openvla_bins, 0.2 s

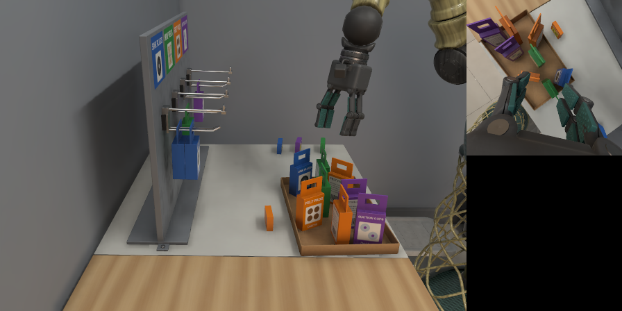R 245 -72 1019, -20 95 23, -63 -31 71, 62. Camera 522, -1 -92 -38

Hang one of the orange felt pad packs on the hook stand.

140 143 114 127 117 122 141
